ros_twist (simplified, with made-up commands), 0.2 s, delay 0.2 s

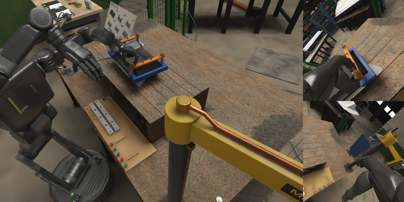R 431 71 638, 0 0 -100, 100 0 0, 96, tips 15 -12 123, 21 106 124, 4 106 125, -13 107 122, -28 104 102. L 406 460 403, 0 0 -100, -73 -69 0, 35, tips 15 -22 124, 24 -71 125, 7 -72 125, -10 -40 66, -21 -39 59. Base. Camera 885 -399 1090, -27 63 -73, 94 33 -5

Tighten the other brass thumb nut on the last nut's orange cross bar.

right_twist: {linear: {x: 0.000, y: 0.000, z: 0.000}, angular: {x: 0.00, y: 0.00, z: 0.00}}
right_gripper: {position: 0.096}
right_thumb: {thumb_x: 0.000, thumb_y: 0.000, thumb_z: 0.000}
right_index: {index_x: 0.000, index_y: 0.000, index_z: 0.000}
right_middle: {middle_x: 0.000, middle_y: 0.000, middle_z: 0.000}
right_ring: {ring_x: 0.000, ring_y: 0.000, ring_z: 0.000}
right_little: {little_x: 0.000, little_y: 0.000, little_z: 0.000}
left_twist: {linear: {x: -0.001, y: 0.002, z: 0.000}, angular: {x: 0.01, y: 0.00, z: 0.64}}
left_gripper: {position: 0.034}
left_thumb: {thumb_x: 0.000, thumb_y: 0.000, thumb_z: 0.000}
left_index: {index_x: 0.000, index_y: 0.000, index_z: 0.000}
left_middle: {middle_x: 0.000, middle_y: 0.000, middle_z: 0.000}
left_ring: {ring_x: 0.000, ring_y: 0.000, ring_z: 0.000}
left_little: {little_x: 0.000, little_y: 0.000, little_z: 0.000}
cmd_vel: {linear: {x: 0.000, y: 0.000}, angular: {z: 0.00}}
